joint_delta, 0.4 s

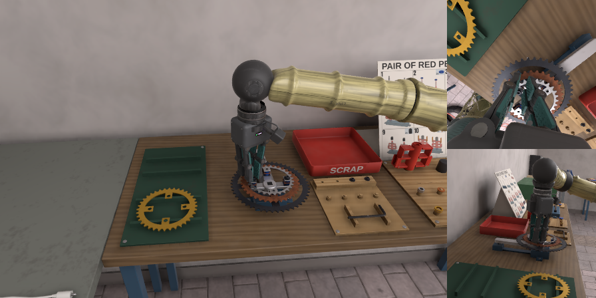R joints 104 27 94 100 104 98 -125, 699 19 95, 0 0 -100, 32 -95 0, 15. Torso joints 432. Camera 119 229 558, 81 -20 -55, -25 -97 -2

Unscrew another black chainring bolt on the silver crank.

R529514464507523474973500
